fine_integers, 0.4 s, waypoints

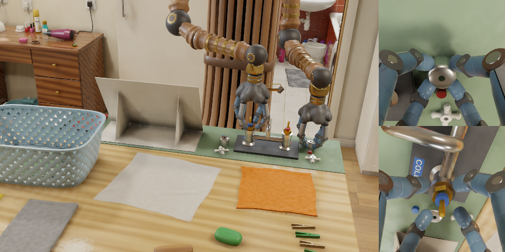R 520 190 107, 0 0 -100, 92 -40 0, 52, tips 0 -37 178, 35 -2 179, 4 34 178, -35 2 178. L 446 433 27, 0 0 -100, -79 62 0, 34, tips 0 28 179, 28 0 179, 1 -25 179, -25 0 178. Base. Camera 2168 461 899, -85 -27 -44, -32 95 2
52023,18982,10743,26240,17262,-91,5198,0,-3717,17777,3548,-215,17858,383,3441,17823,-3485,191,17755,44618,43290,2655,13696,-28241,60,3357,0,2806,17858,2810,-39,17855,53,-2510,17864,-2507,-40,17831,0,0,0

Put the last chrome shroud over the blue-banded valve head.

52205,18258,16307,25333,18569,-105,6900,0,-4503,17835,4398,7,17895,149,4444,17870,-4485,-9,17855,44595,43279,2688,13696,-28243,59,1890,200,1621,17340,1222,-212,17070,-137,-620,16854,-409,-15,16732,-5,-7,-3
